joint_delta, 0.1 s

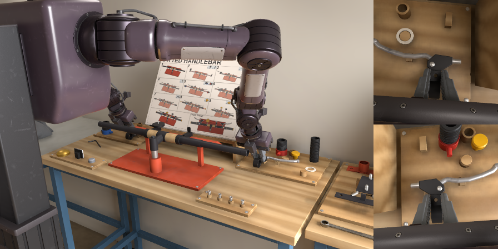R joints 86 60 -123 92 -26 -18 -64, 585 -347 31, 50 0 -87, 0 -100 0, 18. L joints 87 48 -124 94 -30 -25 -52, 590 252 31, 50 -1 -87, -1 -100 0, 18. Torso joints 810. Base. Camera -479 -784 545, 78 54 -32, 55 -83 -5

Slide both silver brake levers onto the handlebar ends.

R503503501503496500500483 L503502501503496500501483 B500500500
